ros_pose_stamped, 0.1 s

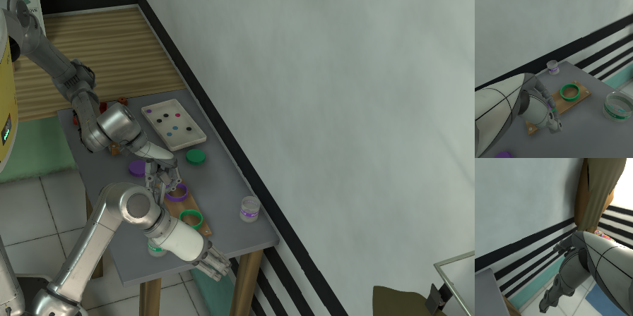R 570 -241 1014, 32 38 -87, 77 -64 0, 104, tips 9 -10 133, 25 112 135, 7 113 135, -11 113 131. L 478 75 872, 5 -30 -95, -98 -18 1, 2, tips 18 -38 123, 19 -64 124, 7 -48 70, -11 -46 62. Camera 455 -1177 2162, 12 73 -67, 99 -6 12
right_pose: {position: {x: 0.5700, y: -0.2412, z: 1.0142}, orientation: {x: -0.875, y: -0.408, z: -0.235, w: 0.109}}
right_gripper: {position: 0.1037}
right_thumb: {thumb_x: 0.0088, thumb_y: -0.0100, thumb_z: 0.1331}
right_index: {index_x: 0.0249, index_y: 0.1123, index_z: 0.1349}
right_middle: {middle_x: 0.0065, middle_y: 0.1127, middle_z: 0.1353}
right_ring: {ring_x: -0.0114, ring_y: 0.1131, ring_z: 0.1313}
left_pose: {position: {x: 0.4784, y: 0.0748, z: 0.8724}, orientation: {x: 0.760, y: -0.631, z: 0.118, w: 0.102}}
left_gripper: {position: 0.0015}
left_thumb: {thumb_x: 0.0176, thumb_y: -0.0382, thumb_z: 0.1227}
left_index: {index_x: 0.0185, index_y: -0.0640, index_z: 0.1243}
left_middle: {middle_x: 0.0072, middle_y: -0.0479, middle_z: 0.0700}
left_ring: {ring_x: -0.0108, ring_y: -0.0456, ring_z: 0.0622}

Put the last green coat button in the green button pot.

right_pose: {position: {x: 0.5700, y: -0.2413, z: 1.0140}, orientation: {x: -0.875, y: -0.409, z: -0.235, w: 0.109}}
left_pose: {position: {x: 0.4771, y: 0.0205, z: 0.8728}, orientation: {x: 0.753, y: -0.629, z: 0.148, w: 0.124}}
left_gripper: {position: 0.0000}
left_thumb: {thumb_x: 0.0176, thumb_y: -0.0437, thumb_z: 0.1207}
left_index: {index_x: 0.0195, index_y: -0.0586, index_z: 0.1218}
left_middle: {middle_x: 0.0071, middle_y: -0.0479, middle_z: 0.0703}
left_ring: {ring_x: -0.0108, ring_y: -0.0454, ring_z: 0.0624}
